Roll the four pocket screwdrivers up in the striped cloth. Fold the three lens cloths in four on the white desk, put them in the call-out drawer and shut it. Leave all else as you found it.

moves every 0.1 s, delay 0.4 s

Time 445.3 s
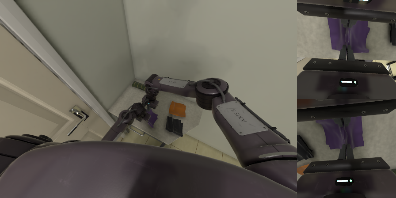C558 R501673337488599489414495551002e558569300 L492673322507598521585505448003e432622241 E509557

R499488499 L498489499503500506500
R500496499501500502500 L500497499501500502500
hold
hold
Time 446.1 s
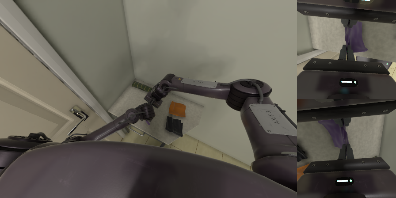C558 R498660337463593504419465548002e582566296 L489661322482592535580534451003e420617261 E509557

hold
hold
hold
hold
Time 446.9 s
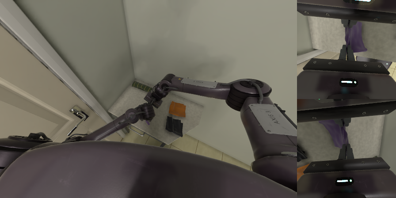C558 R498661337463593504419466548002e581566296 L490661322482592535580534451003e420617261 E509557

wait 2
R497500501504500506500 L497500500504500506500
R494501502507500513500 L495501501508500512500
R494501502509500515500 L494501503509500515500
R495500503509500515500 L494500503508500515500
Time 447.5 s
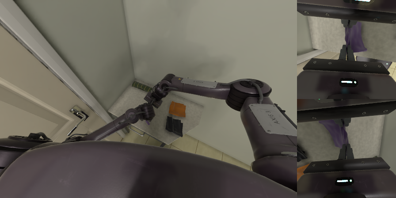C558 R498661337463593504419466548002e581566296 L490661322482592535580534451003e420617261 E509557

R494500503509500515500 L493500502508500515500
R493500502509500515500e514514486 L493500501509500515500
R493499502509500515500 L494500501509500514500
R495499502508500514500 L494499502508499513500
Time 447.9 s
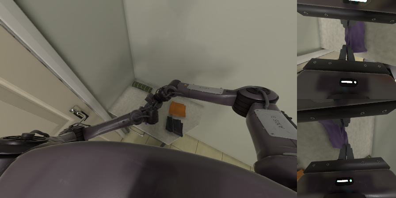C558 R496661338447584513427448543002e588571292 L487661324467583545572553456003e419613273 E509557

R498500501505501509500 L496499501505500508500
R499499500 L499499499501500503500
hold
hold
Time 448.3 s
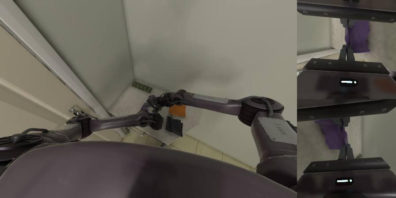C558 R493661340430568523441427535002e595577286 L484661325450567555559573465003e423609283 E509557

hold
L500500499
hold
hold
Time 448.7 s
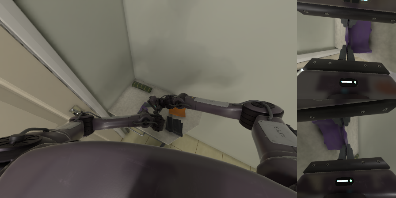C558 R492661340427563525445423533002e596579283 L484661325446563556555577467003e426609285 E509557

R500500499501500500500
hold
hold
R500499499
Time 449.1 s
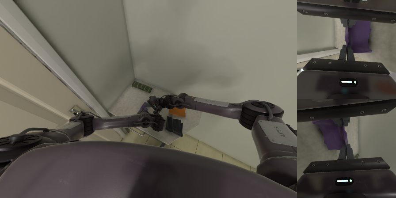C558 R492661340427564525445424534002e596579283 L484661325446563556555577467003e426609285 E509557

hold
hold
hold
hold
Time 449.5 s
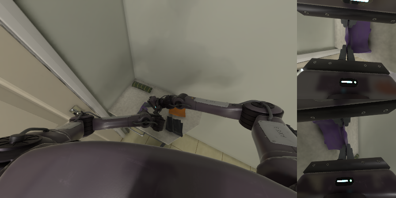C558 R492661340427563526445423533002e596580283 L484661325446563556555577467003e426609285 E509557

R494499503499500499500 L494498503500500499500
R489498506 L489498506499500498500
R487497508499500498500 L486498507499500498500
R488498507 L487499507499500498500
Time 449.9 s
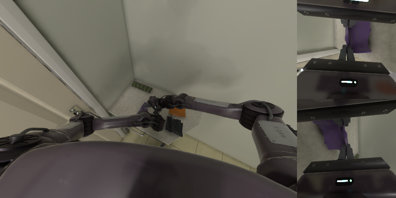C558 R492661340427563526445423533002e596580283 L484661325446563556555577467003e426609285 E509557

R492502504 L493503504500500500500
R498508500501500501500 L498508500501500501500
R502511499 L501510499501500502500
R502510498502500502500 L502509498501500502500
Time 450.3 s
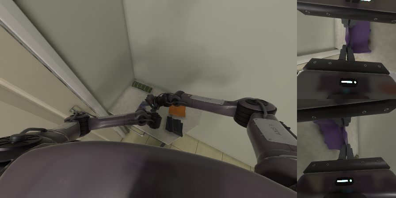C558 R488661343428565524443425534002e593579286 L479661328448565556557575466003e422608285 E509557

R505504496 L505504496
R509499494 L508499493
R511496493 L510497492
R511496492 L511497492
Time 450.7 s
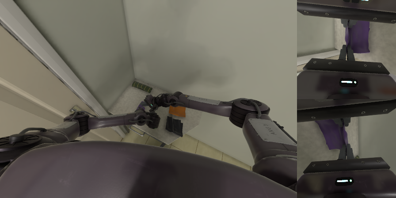C558 R487664344427564525444424533002e590581286 L478665329447564556556576466003e421607285 E509557

R511497493 L512497492
R511498493 L511498492
R511498493 L511498492
R512499492 L511499492
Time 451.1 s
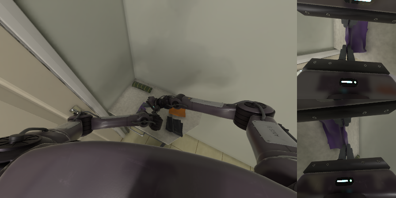C558 R491664342427563526445423533002e593582284 L482665327447563556555576467003e424608286 E509557

R512500492 L512500492
R512501492e508496496 L512501492
R512502492 L512501491e513500504
R512502492 L512502491e512495510
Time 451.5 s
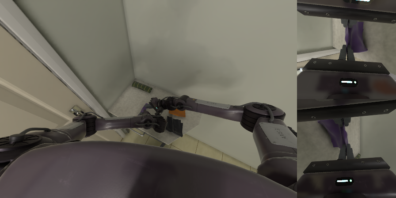C558 R496664339427563525445423533002e598581281 L487664324447563556555576466003e428609285 E509557

R513505492 L512504492e514496509
R512506492 L512506492
R512507491 L513507491
R511506492 L512507491
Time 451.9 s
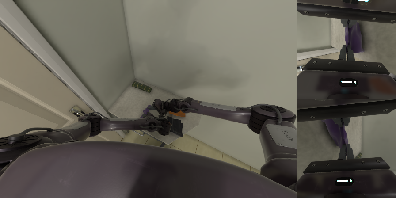C558 R501664335427563525445423533002e602579279 L492665320447563556555576467003e433610286 E509557

R507504495 L506504494
R502501498
L499500499500500500500
hold
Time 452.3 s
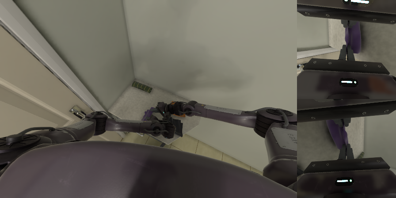C558 R507668332427563525445423533002e605579275 L498668317447563556555576467003e439610288 E509557

hold
hold
hold
R505503496 L504503496
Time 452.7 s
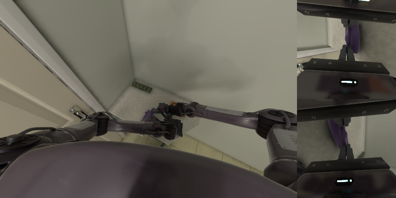C558 R508668331427563525445423533002e606579274 L499669316447563556555577467003e441610287 E509557

R510507493 L510507492
R513508491 L513508490
R513508491 L513508491
R511510492499500499500 L511509492500500499500
R510511494 L509511493499500498500
